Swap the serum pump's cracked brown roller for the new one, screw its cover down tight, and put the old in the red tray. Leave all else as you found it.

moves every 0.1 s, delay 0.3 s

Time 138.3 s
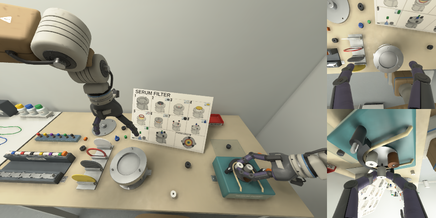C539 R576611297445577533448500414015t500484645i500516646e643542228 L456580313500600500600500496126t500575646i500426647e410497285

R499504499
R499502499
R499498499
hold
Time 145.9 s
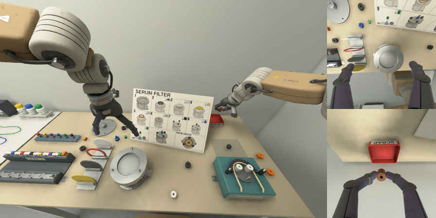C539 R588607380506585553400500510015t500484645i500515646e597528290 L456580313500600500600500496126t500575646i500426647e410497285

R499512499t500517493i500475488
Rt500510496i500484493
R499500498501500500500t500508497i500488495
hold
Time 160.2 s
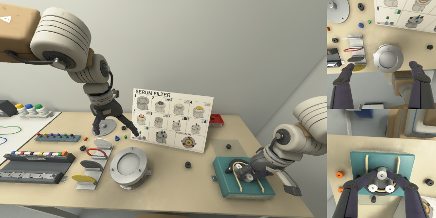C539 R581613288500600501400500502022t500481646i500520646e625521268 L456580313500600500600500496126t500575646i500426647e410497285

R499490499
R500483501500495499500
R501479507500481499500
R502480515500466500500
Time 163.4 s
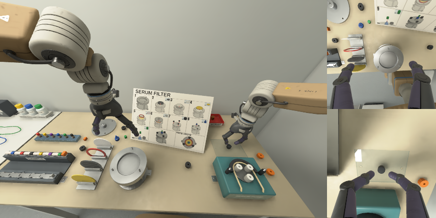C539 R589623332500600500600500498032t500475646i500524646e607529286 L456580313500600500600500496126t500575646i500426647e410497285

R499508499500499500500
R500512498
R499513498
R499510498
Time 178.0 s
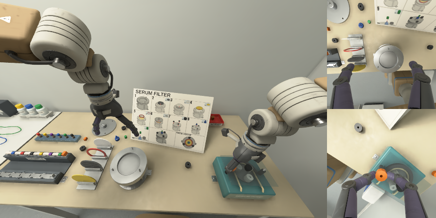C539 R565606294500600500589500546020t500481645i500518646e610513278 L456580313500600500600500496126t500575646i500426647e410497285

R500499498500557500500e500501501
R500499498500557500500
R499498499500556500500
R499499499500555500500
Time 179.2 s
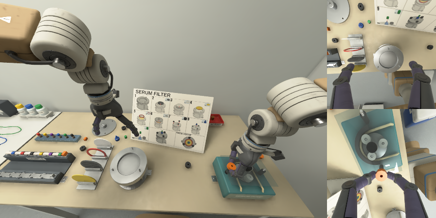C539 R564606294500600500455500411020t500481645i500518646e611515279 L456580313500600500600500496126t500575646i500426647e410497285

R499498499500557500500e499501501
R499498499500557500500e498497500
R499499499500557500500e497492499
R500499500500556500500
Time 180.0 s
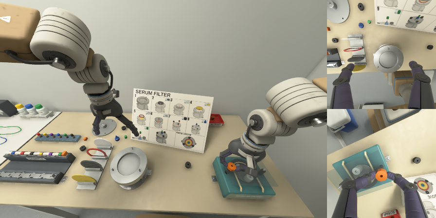C539 R564606294500600500415500553020t500481645i500518646e610514279 L456580313500600500600500496126t500575646i500426647e410497285

R500499499501508500500t500499500i500501500
R500499499501479500500t500497500i500503500
R500499499500456500500t500497500i500503500e499498500
R499499498500446500500
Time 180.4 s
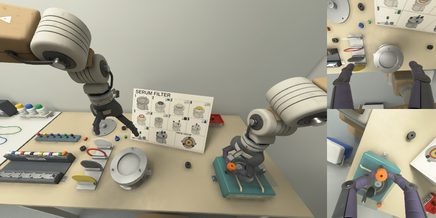C539 R564606294500600500461500592022t500480645i500519646e611515279 L456580313500600500600500496126t500575646i500426647e410497285

R499498498500444500500t500499500
R499498499500444500500i500502500e498497500
R500499499500444500500t500499500i500503500
R500499499500444500500
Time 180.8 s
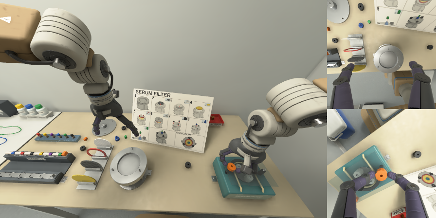C539 R564606294500600500414500550028t500477645i500521646e611514278 L456580313500600500600500496126t500575646i500426647e410497285

R500499499500444500500e498498500
R499498499500444500500t500499501i500501500
R499498499501444500500
R500499499501443499500
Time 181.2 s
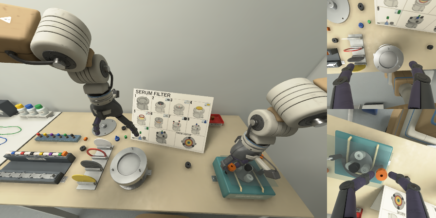C539 R564606294500600500405500469032t500476645i500524646e611513278 L456580313500600500600500496126t500575646i500426647e410497285

R500499498500444499500e497497501
R499499499500444500500
R499498499500443500500
R500498499500445500500e498498500
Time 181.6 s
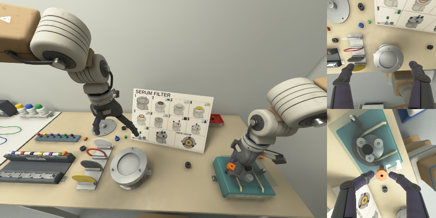C539 R565606294500600500458500409033t500475646i500525646e610513278 L456580313500600500600500496126t500575646i500426647e410497285

R500499499500443500500
R499499499500444500500
R499499498501444500500
R500499498501445500500e497498500
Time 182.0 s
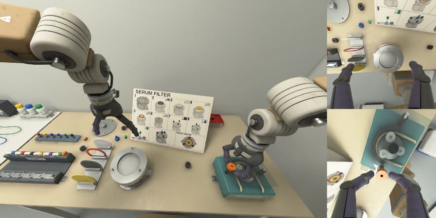C539 R565606294500600500540500408033t500475646i500525646e610511278 L456580313500600500600500496126t500575646i500426647e410497285

R500499499500445500500
R500498499500444500500
R500498499500443500500e497498500
R500499499500443500500
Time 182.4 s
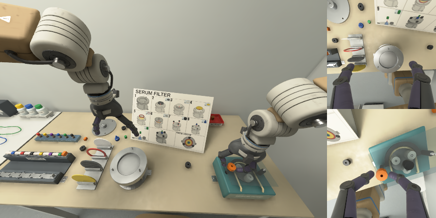C539 R564606294500600500594500467033t500475646i500525646e609511278 L456580313500600500600500496126t500575646i500426647e410497285

R499499499500444500500
R499499499500444500500e499497500
R500498499500448500500t500506500i500495500
R500498499500466500500
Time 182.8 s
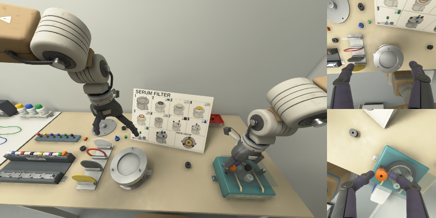C539 R564606294500600500587500549033t500475646i500525646e609510278 L456580313500600500600500496126t500575646i500426647e410497285

R499499499500488500500t500506500
Rt500501499i500495500
R500499499t500502499i500499500
Rt500512495i500484494
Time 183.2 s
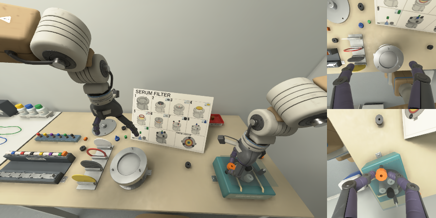C539 R564606294500600500544500590025t500479647i500521646e608509277 L456580313500600500600500496126t500575646i500426647e410497285

Rt500523491i500471486
Rt500529486i500462479
hold
R500498499500512500500i500463479
R500498499500535500500
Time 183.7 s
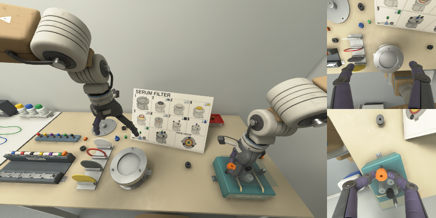C539 R564606294500600500543500590021t500481646i500519646e608509277 L456580313500600500600500496126t500575646i500426647e410497285

R500498499500551500500
R500498499501555500500e500500500
R500498499501555500500
R500498499500556500500
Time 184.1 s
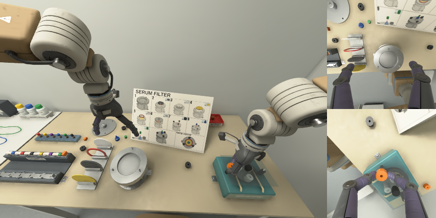C539 R564606294500600500571500570020t500482646i500518646e609510277 L456580313500600500600500496126t500575646i500426647e410497285

R500498499500557500500
R500498499500555500500e499501501
R500498499500556500500
R499498499500557500500
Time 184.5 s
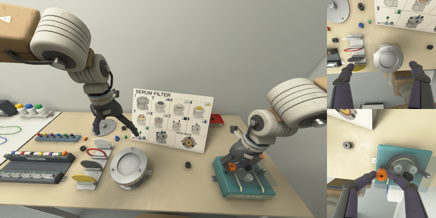C539 R564606294500600500600500494020t500482646i500518646e609510278 L456580313500600500600500496126t500575646i500426647e410497285

R499498499500557500500e499501501
R499498499500556500500
R499498499500556500500
R499498499500556500500
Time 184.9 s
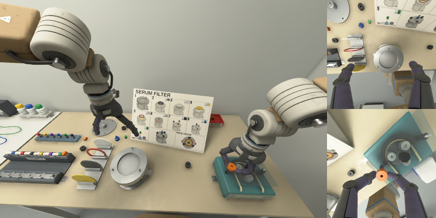C539 R564606294500600500563500422020t500482645i500519646e610511278 L456580313500600500600500496126t500575646i500426647e410497285

R499498499500556500500e500501501
R499498499500555500500
R499498499500556500500
R499498499500556500500e500501501
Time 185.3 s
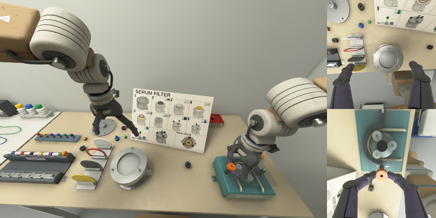C539 R564606294500600500485500401020t500482645i500519646e610512278 L456580313500600500600500496126t500575646i500426647e410497285

R499498499500556500500
R499498499500557500500
R499498499500556500500e499502501
R499498499500555500500
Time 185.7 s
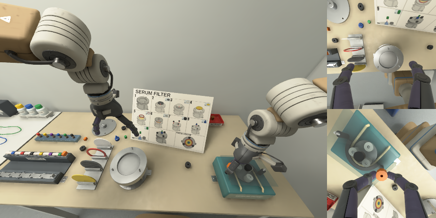C539 R564606294500600500416500445020t500482645i500519646e610513278 L456580313500600500600500496126t500575646i500426647e410497285

R499498500500556500500
R499498500500557500500e500501501
R499498500501557500500
R499498500501557500500
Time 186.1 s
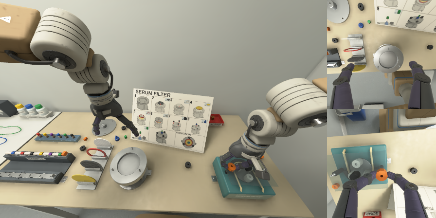C539 R564606294500600500403500524020t500482646i500519646e610514278 L456580313500600500600500496126t500575646i500426647e410497285

R499498500500544500500t500514495i500479492
R500498500500522500500t500501500i500499500
R500498500500493500500t500498500i500502500e499497499
R500499499500465500500t500497500i500504500
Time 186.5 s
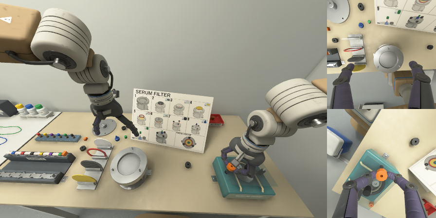C539 R564606294500600500452500588020t500482646i500518646e611515279 L456580313500600500600500496126t500575646i500426647e410497285

R500499499500449500500t500497499i500504499
R500499499500444500500i500503500
R499499499500443500500e498498501
R499498498500444500500t500499500
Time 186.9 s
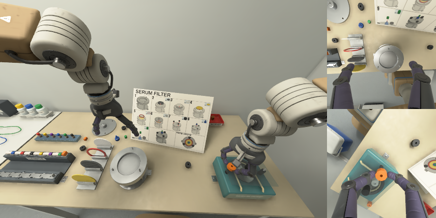C539 R565606294500600500434500575027t500478646i500522646e611514279 L456580313500600500600500496126t500575646i500426647e410497285

R500498498501445500500t500499500i500501500
R500499499501444500500e497498500
R500499499500443500500
R499498499500444500500t500499501
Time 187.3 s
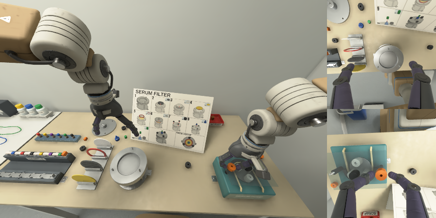C539 R564606294500600500400500501031t500476645i500524646e610514278 L456580313500600500600500496126t500575646i500426647e410497285

R499499499500444500500e497499501
R500499499500444499500
R500499498500443499500
R500498498500445500500e498498500
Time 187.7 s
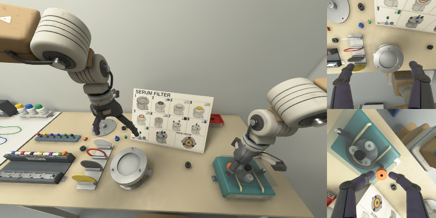C539 R564606294500600500432500427033t500475646i500524646e610513278 L456580313500600500600500496126t500575646i500426647e410497285

R500498499500445500500
R499499499501444500500
R499499499500443500500e499497500
R500499499500445500500
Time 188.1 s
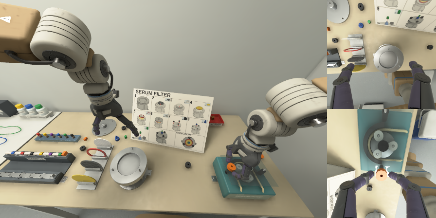C539 R565606294500600500509500400033t500474646i500524646e610512278 L456580313500600500600500496126t500575646i500426647e410497285

R500499499500445500500
R500498499500444500500
R499498499500443500500e498497500
R499499499500444500500
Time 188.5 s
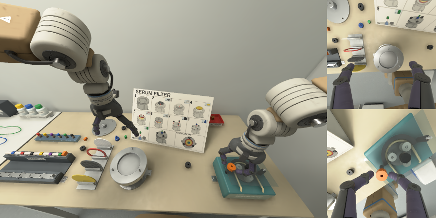C539 R565606294500600500580500440033t500474646i500524646e609511278 L456580313500600500600500496126t500575646i500426647e410497285

R500499499500444500500
R500499499500444500500e499498500
R500498499500444500500
R499498498500444500500
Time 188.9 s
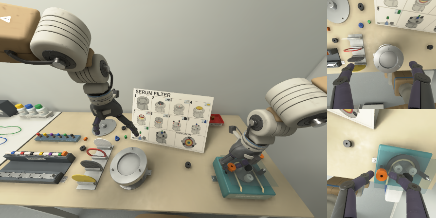C539 R564606294500600500598500520033t500474646i500524646e609510278 L456580313500600500600500496126t500575646i500426647e410497285

R499499498500457500500t500506500i500496501
R500499499500479500500
Rt500506499i500496500
Rt500501500i500494500
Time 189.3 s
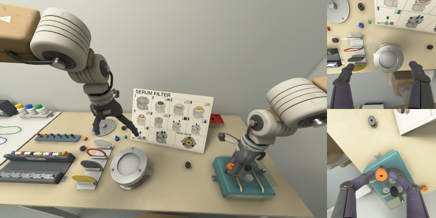C539 R564606294500600500553500585033t500475646i500524646e609509278 L456580313500600500600500496126t500575646i500426647e410497285

R500499499500500500500i500494500
Rt500507498i500491497
Rt500519493i500477490
Rt500528486i500465480
Rt500529485i500462478
Rt500529486i500462478
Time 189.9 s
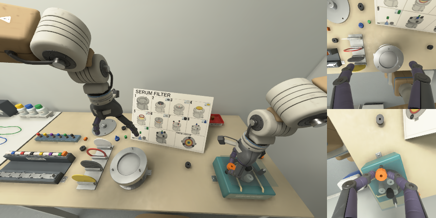C539 R565606294500600500543500590024t500479647i500519647e609510278 L456580313500600500600500496126t500575646i500426647e410497285

R500499499
hold
hold
R500498499500523500500e499498500
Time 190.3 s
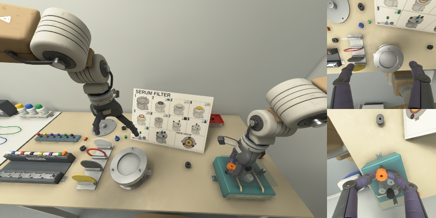C539 R565606294500600500543500590021t500481646i500518646e609510278 L456580313500600500600500496126t500575646i500426647e410497285

R500499499500546500500
R500499499500556500500
R500498499500556500500e501502500
R500499499501556500500
R500499498501556500500
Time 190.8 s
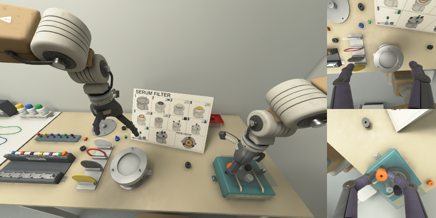C539 R565606294500600500577500563020t500481646i500518646e609510278 L456580313500600500600500496126t500575646i500426647e410497285

R500499498500557500500e501501501
R500499499500557500500
R500499499500557500500
R500498498500557500500
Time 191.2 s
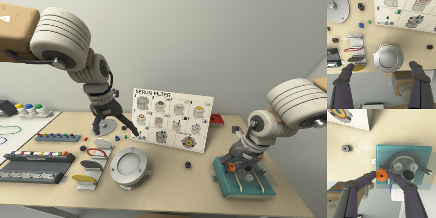C539 R565606294500600500599500485020t500481646i500518646e609511278 L456580313500600500600500496126t500575646i500426647e410497285

R500499498500555500500e499501501
R500499499500555500500
R500498498500557500500
R500499498500556500500
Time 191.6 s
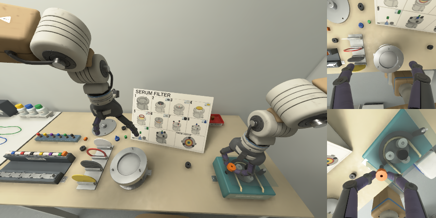C539 R565606294500600500555500416020t500481646i500518646e610512278 L456580313500600500600500496126t500575646i500426647e410497285

R500499499500555500500e500501501
R500499499500556500500
R500499499500556500500
R500499499500557500500e500501501
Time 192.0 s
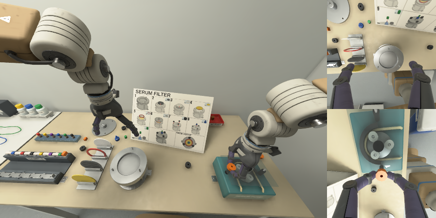C539 R565606294500600500474500403020t500481646i500518646e610513278 L456580313500600500600500496126t500575646i500426647e410497285

R500499499500557500500
R500499499500557500500
R500499499500556500500
R500498499500556500500e499501500
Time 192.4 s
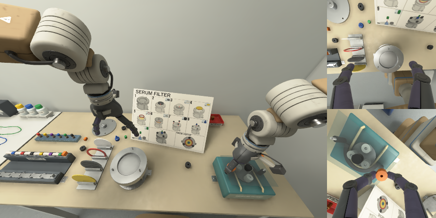C539 R565606294500600500411500454020t500482646i500519646e610513278 L456580313500600500600500496126t500575646i500426647e410497285

R500498499500556500500
R500499499500557500500
R500499499500555500500e500501501
R500499499500552500500t500521491i500469485
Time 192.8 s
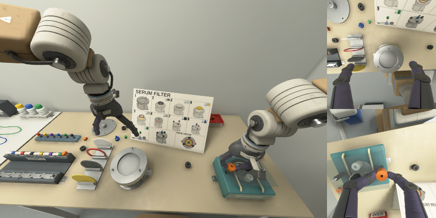C539 R565606294500600500407500536020t500482646i500519646e611514278 L456580313500600500600500496126t500575646i500426647e410497285

R500499499500533500500t500507497i500489496
R500498499500509500500t500499500i500501500
R500499499501479500500t500497500i500503500
R500499499501456500500t500496500i500504500
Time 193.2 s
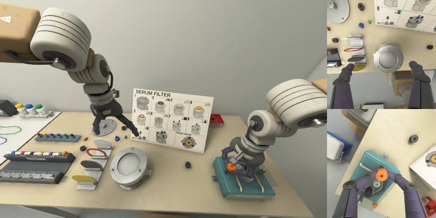C539 R565606294500600500457500590021t500481646i500519646e611514279 L456580313500600500600500496126t500575646i500426647e410497285

R499499499500446500500t500495500i500505500e496498501
R499499498500444499500
R499498499500444499500t500498500i500502500
R500498499500444500500e499498500
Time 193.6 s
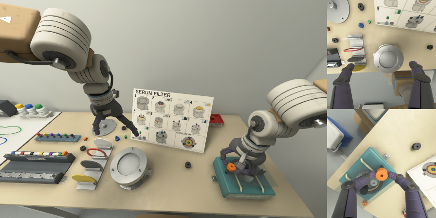C539 R565606294500600500426499567029t500477646i500523647e611515278 L456580313500600500600500496126t500575646i500426647e410497285

R500499499500444500500
R500499499500444500500
R499499499500444500500
R499498499500443500500e498497500
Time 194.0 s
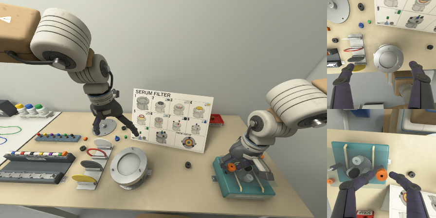C539 R565606294500600500400500490035t500474646i500526647e610514278 L456580313500600500600500496126t500575646i500426647e410497285

R499498499500443500500
R500499498501444500500
R500499498501444500500e497499500
R500499499500443500500
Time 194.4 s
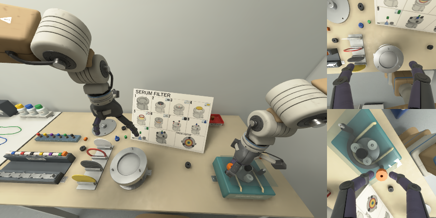C539 R565606294500600500441500420035t500474646i500526647e610513278 L456580313500600500600500496126t500575646i500426647e410497285

R499498499500444500500
R499498499500444500500e497497500
R500499499501443500500
R500499499501443500500
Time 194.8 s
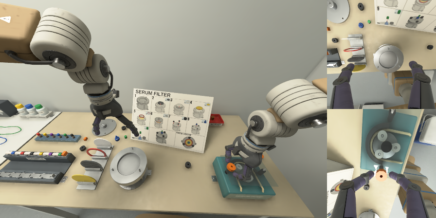C539 R565606294500600500519500402035t500474646i500526647e610512278 L456580313500600500600500496126t500575646i500426647e410497285

R500499499500444500500
R500499499500445499500e498496501
R499499499500444500500
R499498499500444500500
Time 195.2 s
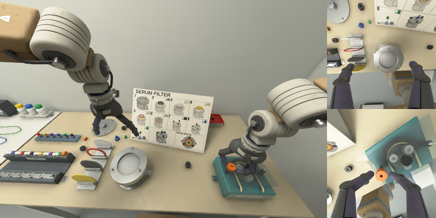C539 R565606294500600500586500449035t500474646i500526647e610511278 L456580313500600500600500496126t500575646i500426647e410497285

R500498498500444500500
R500498498501443500500e499497499
R499499499500443500500
R499499499500448500500t500505500i500495500
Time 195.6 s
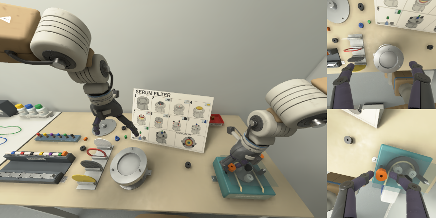C539 R565606294500600500596500529035t500474646i500526647e609511278 L456580313500600500600500496126t500575646i500426647e410497285

R500499499500468500500
R500499499500488500500t500505500i500495500
Rt500505500i500495500
Rt500499500i500498500
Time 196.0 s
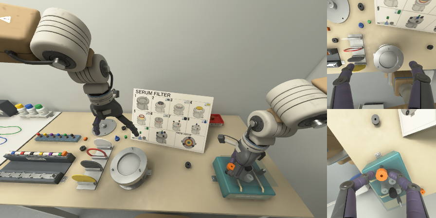C539 R565606294500600500548500588030t500477646i500524647e609510278 L456580313500600500600500496126t500575646i500426647e410497285

Rt500510496i500485494
Rt500520491i500470486
R500499499500504500500t500528486i500461478
R500498499500523500500e499498500
R500498499500544500500
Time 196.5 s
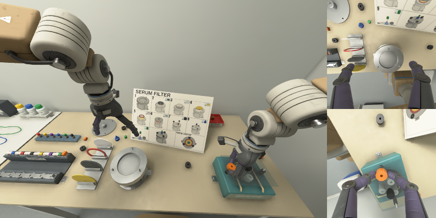C539 R565606294500600500543500590023t500480646i500520646e609510278 L456580313500600500600500496126t500575646i500426647e410497285

R499498499500554500500
R500498499500556500500
R500498499501556500500e500501500
R500498499501556500500
